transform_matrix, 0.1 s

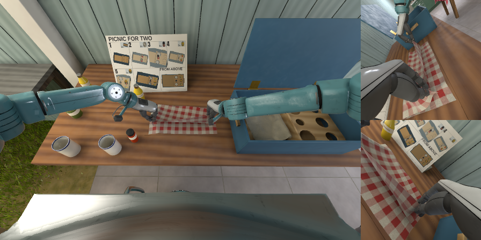R 487 -146 72, 0 0 -100, 97 25 0, 0, tips 15 48 124, 23 54 127, 3 46 125. L 476 137 73, 0 0 -100, -26 97 0, 0, tips 17 -40 124, 22 -52 126, 5 -38 120. Base. Head 0 57. Camera 113 0 628, 54 0 -84, 0 -100 0
right matrix: -0.250 0.968 0.002 0.487 0.968 0.250 0.002 -0.146 0.002 0.003 -1.000 0.072; gripper: 0.000; thumb: 0.015 0.048 0.124; index: 0.023 0.054 0.127; middle: 0.003 0.046 0.125
left matrix: -0.966 -0.259 -0.001 0.476 -0.259 0.966 0.001 0.137 0.000 0.001 -1.000 0.073; gripper: 0.000; thumb: 0.017 -0.040 0.124; index: 0.022 -0.052 0.126; middle: 0.005 -0.038 0.120
base: 0.000 0.000 0.000
head: -0.001 1.001

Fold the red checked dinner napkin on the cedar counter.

right matrix: -0.249 0.968 0.000 0.463 0.968 0.249 0.003 -0.147 0.003 0.001 -1.000 0.055; gripper: 0.001; thumb: 0.019 0.080 0.107; index: 0.018 0.027 0.114; middle: 0.005 0.037 0.119
left matrix: -0.966 -0.259 -0.005 0.451 -0.259 0.966 0.000 0.137 0.005 0.002 -1.000 0.055; thumb: 0.019 -0.072 0.108; index: 0.018 -0.029 0.114; middle: 0.005 -0.036 0.120
head: -0.003 0.998
